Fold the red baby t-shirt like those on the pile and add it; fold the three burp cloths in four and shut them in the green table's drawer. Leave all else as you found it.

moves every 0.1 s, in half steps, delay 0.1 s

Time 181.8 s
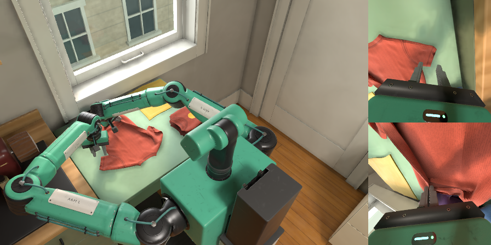C548 R418782512521580556430552451002e496708479 L408771445500600500402500479036e384700356

hold
hold
R510490506491500508500 L532498506503490503505
R518484513481498516500 L561500515507482504513
R524480518477498520500 L574500521507480504500
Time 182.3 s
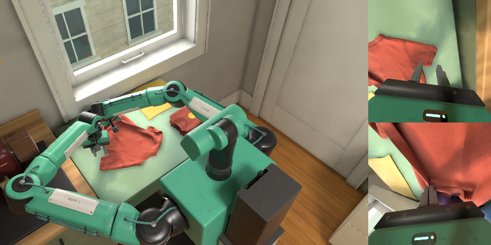C548 R418782512520581556430552451002e497707481 L409771446500600500402500478036e385700358

R522484514476498519500 L568502519506480505507
R518486513477496517500 L561504515506480505500
R516490512479496519500 L559504514507482504507
R518492513479498519500 L559506514506484502500e514494539
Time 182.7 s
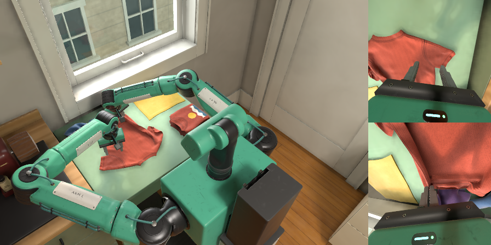C548 R423778516506592540425530441002e510703493 L425772450495600506408498462056e387699365

R521494513480498517500 L554506514506484502507
R519496511480498517500e548506533 L549508513504484501500
R516500512480496517500 L545510512504486501508
R516502512481496516500 L541510511503488503500
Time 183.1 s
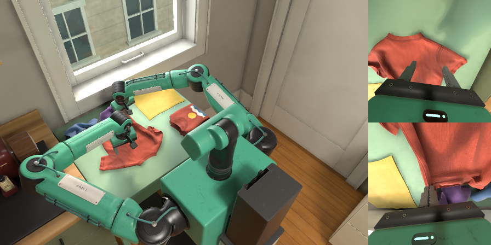C548 R426777519493597525423511437002e521703502 L437773454493599509413498450070e390697373

R516504512483498517500 L539510510502488501507
R516506512483498517500 L535510509503490500500
R516508509481498516500 L529510509503490500500
R516510509481498516500 L526514507503492500500
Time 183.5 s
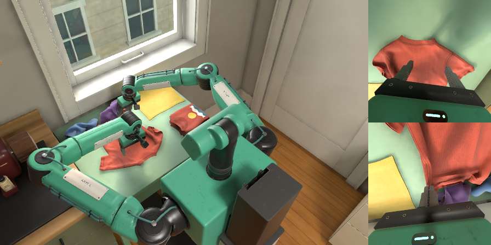C548 R430778522481597512424493435002e532707508 L445776456491599510418499443085e393698380

R515514510483498517500 L525518508501492498503
R515516510484496515500 L523520507500492500500
R516518509484496515500 L520522507500492500500
R515520507484498515500e533532510 L516522503
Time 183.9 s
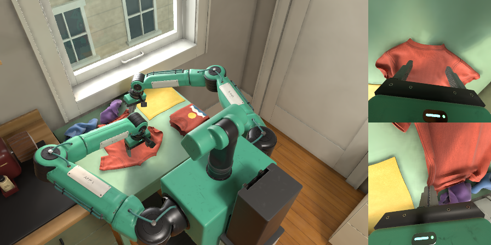C548 R433782524469595498428476435002e541714513 L450780458491599510422499437088e395700385

R513520509485498514500 L511522502501498498500
R507512504 L506522500
R503502500497500503500 L501520498500498500503
L498518499
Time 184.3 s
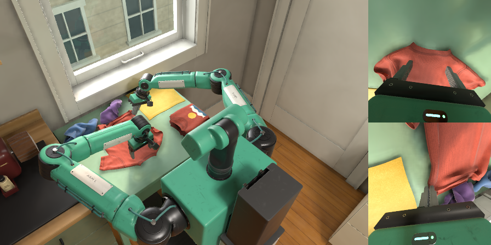C548 R435786526461591489431463437002e547719515 L453785459491599511423500436088e396704388

L501516498
L501510498
L501502498500500500497
hold
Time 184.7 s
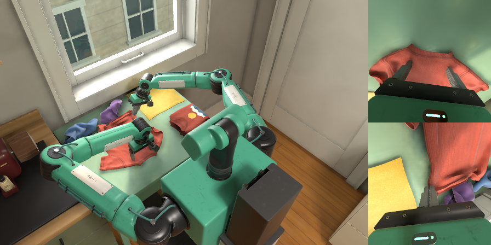C548 R435786526461591489431463438002e547719515 L453788459491599511424500435091e396705389

hold
L500502497
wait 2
L500502497500500500503
hold
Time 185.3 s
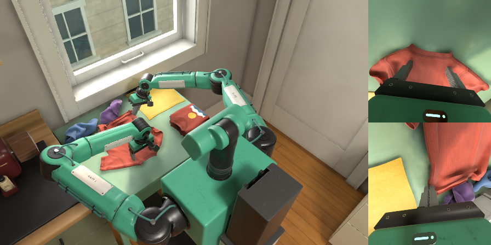C548 R435786526461591489431463438002e547719515 L453788459491599511424500435088e396706389

R498498496
L500502497499500502497
hold
L501502498500500500490
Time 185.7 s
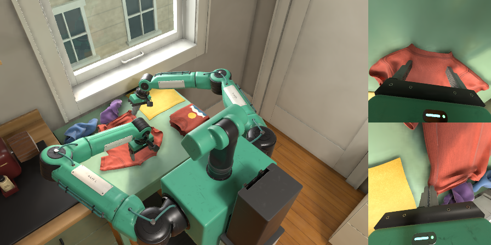C548 R435786526461591489431463438002e547719515 L453788459491599510424500435088e396706389

hold
L500502497500500500510
hold
hold
